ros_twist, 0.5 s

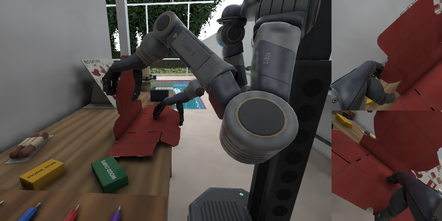R 356 -34 791, 23 -1 -97, 97 -5 23, 96, tips 15 -10 122, 21 105 124, 4 109 125, -13 107 122, -28 104 102. L 487 138 947, 24 -6 -97, -94 24 -25, 56, tips 15 -11 125, 21 -80 125, 4 -83 125, -12 -83 122, -27 -85 109. Base. Camera 318 649 1064, 7 -95 -32, -100 -7 -1

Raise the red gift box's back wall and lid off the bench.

right_twist: {linear: {x: -0.001, y: 0.000, z: 0.000}, angular: {x: 0.00, y: 0.00, z: 0.00}}
right_gripper: {position: 0.087}
right_thumb: {thumb_x: -0.004, thumb_y: 0.002, thumb_z: 0.001}
right_index: {index_x: 0.000, index_y: 0.000, index_z: 0.000}
right_middle: {middle_x: 0.000, middle_y: -0.005, middle_z: 0.000}
right_ring: {ring_x: 0.000, ring_y: 0.000, ring_z: 0.000}
right_little: {little_x: 0.000, little_y: 0.000, little_z: 0.000}
left_twist: {linear: {x: -0.174, y: 0.023, z: -0.080}, angular: {x: -0.01, y: 0.00, z: -0.45}}
left_gripper: {position: 0.056}
left_thumb: {thumb_x: 0.000, thumb_y: 0.000, thumb_z: 0.000}
left_index: {index_x: 0.000, index_y: -0.003, index_z: -0.001}
left_middle: {middle_x: 0.000, middle_y: 0.000, middle_z: 0.000}
left_ring: {ring_x: 0.000, ring_y: 0.000, ring_z: 0.000}
left_little: {little_x: 0.000, little_y: 0.000, little_z: 0.000}
cmd_vel: {linear: {x: 0.000, y: 0.000}, angular: {z: 0.000}}
